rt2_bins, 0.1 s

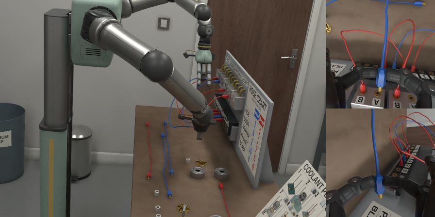R 520 -113 140, 14 82 -55, 8 55 83, 8, tips 0 -16 129, 23 78 145, 0 9 128, -23 84 143. L 533 117 281, 2 -9 -100, -1 100 -10, 7, tips 0 15 127, 23 -88 141, 0 -10 130, -23 -87 141. Base. Camera 234 -1781 818, 7 94 -34, 100 -4 9

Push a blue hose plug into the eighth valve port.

0 143 136 119 132 125 134 255 128 128 128 128 128 128 128 128 128 128 128 128 129 128 128 130 128 126 255 128 128 128 128 128 128 128 128 128 128 128 128 128 128 128
